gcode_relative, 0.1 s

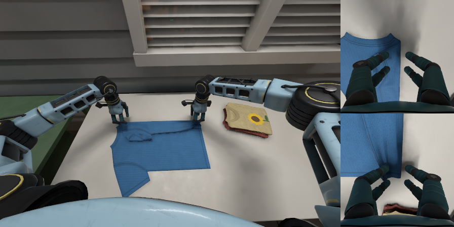R 524 -80 57, -3 0 -100, 99 17 -2, 31, tips 19 -24 131, 19 24 131, -19 24 131, -19 -24 131. L 454 322 61, -2 0 -100, 98 18 -2, 33, tips 18 24 131, 19 -24 131, -19 -25 131, -19 24 131. Base. Head 8 52. Camera 129 12 578, 61 8 -79, 14 -99 0

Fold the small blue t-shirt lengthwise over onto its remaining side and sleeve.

T1 G91 G1 X0.4 Y0.2 Z-5.1 A-0.1 B0.3 C-0.1 S31.5
T2 G91 G1 X-0.6 Y0.2 Z-6.3 A-0.1 B0.5 C0.1 S32.9
